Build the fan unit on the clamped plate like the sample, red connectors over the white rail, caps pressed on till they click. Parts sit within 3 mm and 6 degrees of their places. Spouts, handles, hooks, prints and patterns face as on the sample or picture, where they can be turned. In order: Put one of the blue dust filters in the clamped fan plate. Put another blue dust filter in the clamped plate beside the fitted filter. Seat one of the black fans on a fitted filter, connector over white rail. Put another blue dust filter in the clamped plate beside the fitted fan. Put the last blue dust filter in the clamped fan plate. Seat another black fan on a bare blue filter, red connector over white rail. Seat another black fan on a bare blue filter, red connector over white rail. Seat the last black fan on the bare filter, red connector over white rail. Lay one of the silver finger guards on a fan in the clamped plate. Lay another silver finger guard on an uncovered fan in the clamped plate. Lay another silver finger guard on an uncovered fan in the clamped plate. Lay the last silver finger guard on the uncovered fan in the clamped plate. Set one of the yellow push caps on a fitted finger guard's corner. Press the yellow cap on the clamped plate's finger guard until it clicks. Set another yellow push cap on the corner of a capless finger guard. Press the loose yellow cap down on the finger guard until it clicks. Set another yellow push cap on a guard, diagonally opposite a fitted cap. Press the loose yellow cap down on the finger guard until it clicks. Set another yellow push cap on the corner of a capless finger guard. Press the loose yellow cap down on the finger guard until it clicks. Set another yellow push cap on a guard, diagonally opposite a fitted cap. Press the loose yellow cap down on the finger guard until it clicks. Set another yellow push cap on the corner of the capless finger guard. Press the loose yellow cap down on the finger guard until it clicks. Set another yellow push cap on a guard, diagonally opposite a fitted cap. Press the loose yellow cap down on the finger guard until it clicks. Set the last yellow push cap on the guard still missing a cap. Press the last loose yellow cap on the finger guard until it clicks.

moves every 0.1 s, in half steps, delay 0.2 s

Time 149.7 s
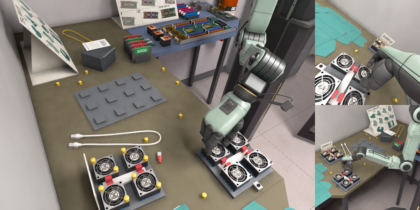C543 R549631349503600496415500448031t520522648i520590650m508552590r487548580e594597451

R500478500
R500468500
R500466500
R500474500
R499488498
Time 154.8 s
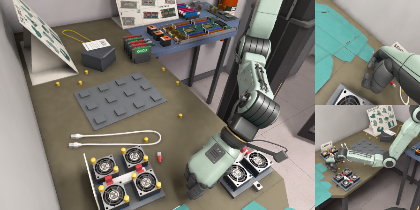C543 R536640319500600500416500445008t522537628i524575631m508552590r487548579e584591421

R482460541
R469468569
R467496573
R473526560
R482542536
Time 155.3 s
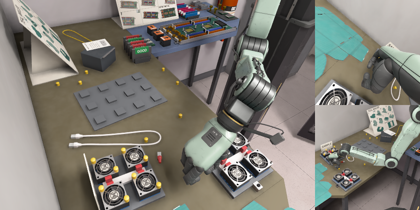C543 R533633325500600500416500445008t522537629i524575631m508552590r487548579e584593427

R492542514
R499526503
hold
hold
hold
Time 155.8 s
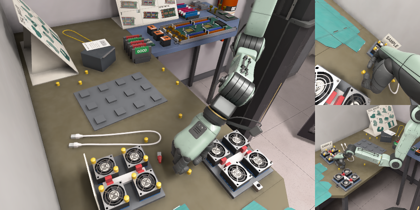C543 R528641336500600500416500445008t522537629i524575631m508552590r487548579e586595435

R498512497
R497526495
R498530497
R500528500
R501516502
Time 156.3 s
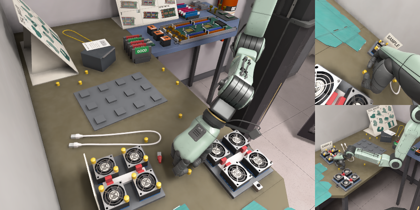C543 R528644336500600500416500445008t522537629i524575631m508552590r487548579e586595434

hold
R500500500
hold
Rt500502500i500498500
Rt500505500i500495500
Ri500495500
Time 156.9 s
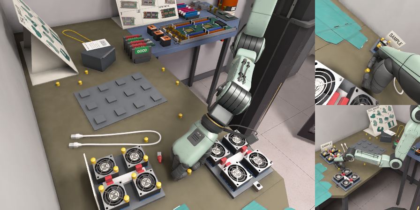C543 R528647336500600500416500445008t522537629i524575631m508552590r487548579e586595435

Ri501495500
Rt500502500i501495500
Rt500499499i500498499m500500499
Rt500502498i500497498m500500497r500501497
Ri500497497m500500496r500500496
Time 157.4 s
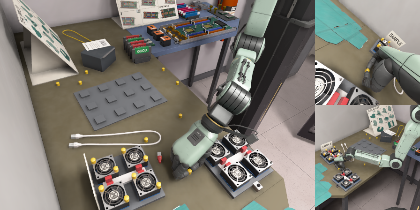C543 R528647336500600500416500445001t522541629i525570632m508552590r487548579e586595435

Rt501505498i501496498m500500496
Rm500500496r500500497
Rm500500496r500500497
Rm500500496r500500497
R500496500m500500496r500501497
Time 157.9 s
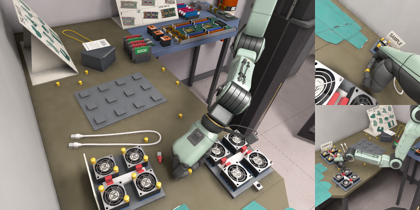C543 R528647336500600500416500445000t523541628i525569630m508553584r487548575e586595435

R500480500m500500496r500501497
R500460500
R502434503m500501497r500501497
R509418511
R529428534
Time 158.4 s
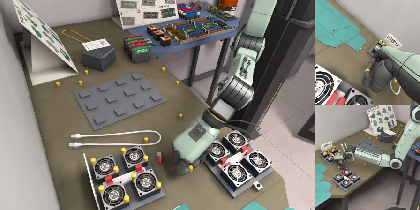C543 R528641336500600500416500445000t523541628i525569630m508553578r487549570e586595435

R547452556m500501499r499502499
R551480563
R547506556
R531524537
R515532517
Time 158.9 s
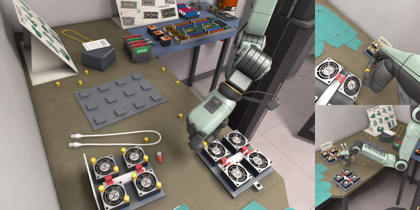C543 R538628348500600499416499445001t523541628i525569630m508554576r486552568e590596443

R503522505
hold
R500500500
hold
hold
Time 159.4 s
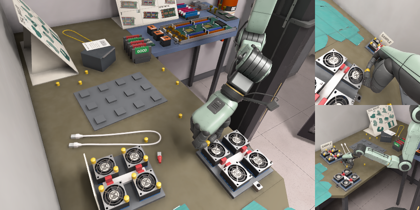C543 R541633351500600500416500445001t523541628i525569630m508554576r486552568e593597450

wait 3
R499502503
R498504504
R497504502
R497504499
R497506499
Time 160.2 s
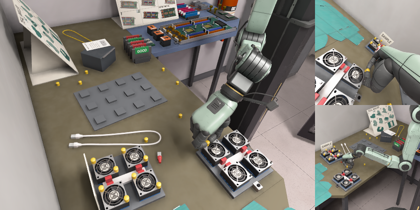C543 R541633352500600500416500445001t523541628i525569630m508554576r486552568e593597450

R497506499
R500506500
R500506500
hold
hold
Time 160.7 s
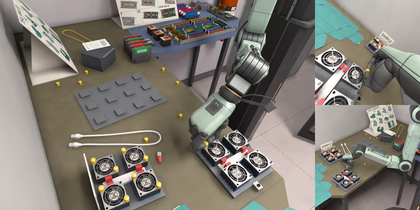C543 R540634352500600500416500445001t523541628i525569630m508554576r486552568e593597450

hold
Rt500502499i500498499
Rt499500500i500499500
Rt500499500i500501500
hold
Rt501499500i500501500
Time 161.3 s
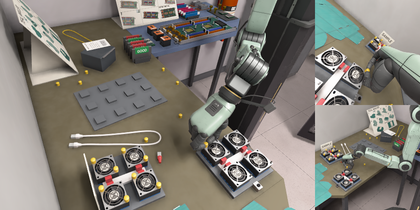C543 R540635352500600500416500445002t522541628i524569630m508554576r486552568e593597450

Rt500499500i500501500
Rt500496500i499504500
hold
Rt500498500i500504500m500499503r500499503
Ri500502500m500499507r501497507
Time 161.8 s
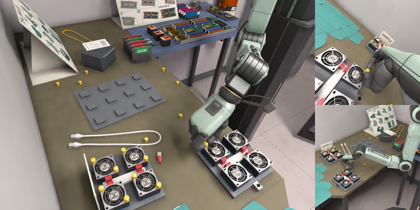C543 R540635352500600500416500445005t523539628i524572631m508554576r486552568e593597450

Rr501497508
Rm500500507r500498507
R500494500m500500506r500499505
R500486500m500499506
R499482498r500500502
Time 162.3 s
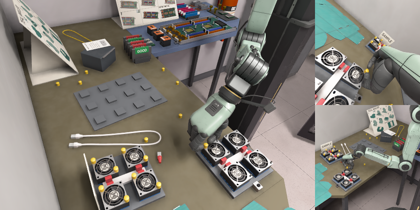C543 R540635352500600500416500445009t522537628i524575631m508553583r487549576e593597450

R497482495
R493488492
R487496489
R488506491
R494516494
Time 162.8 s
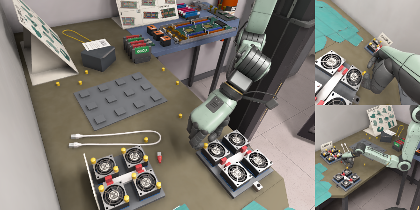C543 R539631351500600500416500445008t522537628i524576631m508552589r486548579e592597448

R499522498
R500522500
R500526500
R498534501
R497534499t500499504
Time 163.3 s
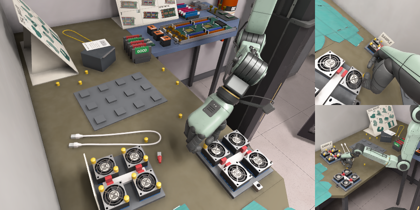C543 R538634349500600500416500445007t522537626i524576631m508552589r486548580e592597447

R495532499t500498506
R495530499t500497507
Rt501497508
hold
R495522499t501496509
R495504499
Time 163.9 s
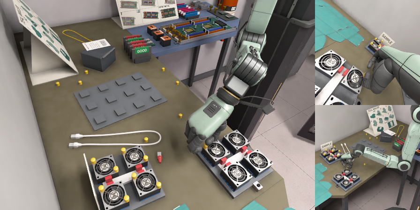C543 R538634349500600499416500445006t522538625i524576631m508552589r486548580e592597447

R495486503503494501500
R495470508501482502500t501496505
R495464519499472503500t500498502
R493470532500468500500t500501497
R489484541500466500500t499503496
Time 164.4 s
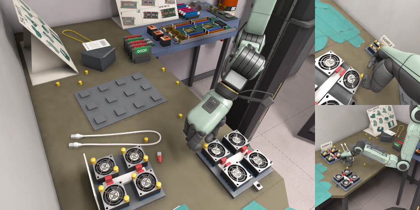C543 R537629350500600500422500438010t523535633i524576631m508552589r486548580e591597447

R485496546500464500500t500502496
R484504551500464500500t500501498
R485506553500466500500t500500499
R485506553500466500500
R485508553500466500500
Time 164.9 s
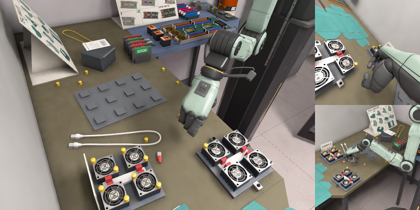C543 R533627363500600500447500415008t523537629i524576631m508552589r486548580e595597455

R484510551500464500500
R484510551502464499500
R484510551502466499500
R484510551500466500500
R486512548500464500500
